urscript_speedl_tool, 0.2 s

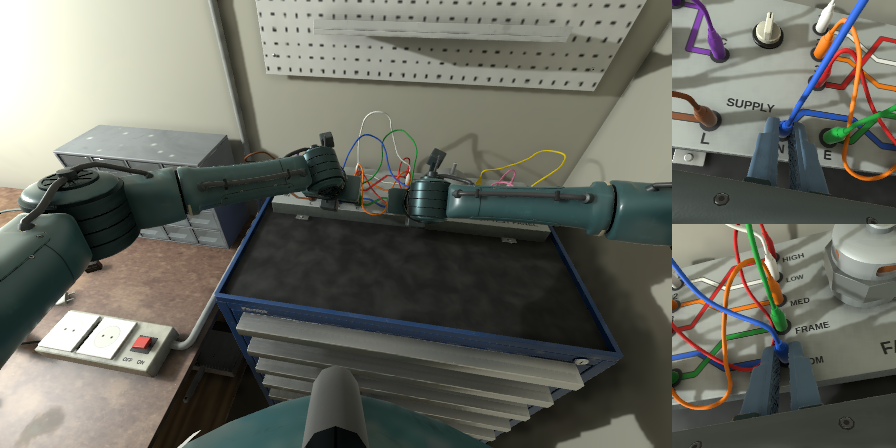R 165 413 505, 10 66 75, 99 1 -14, 10. L 7 412 532, 14 75 64, 98 0 -22, 10. Base. Head 0 43. Camera 1426, 0 68 73, 100 0 0

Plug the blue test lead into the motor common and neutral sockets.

speedl(in_tool([-0.001, 0.000, 0.001, 0.00, 0.00, 0.00]), a=5) # right
rq_move(254) # right
speedl(in_tool([0.009, -0.001, -0.012, 0.00, 0.00, 0.00]), a=5) # left
rq_move(255) # left
set_base([0.000, 0.000, 0.00])
set_head([0.00, 0.00])
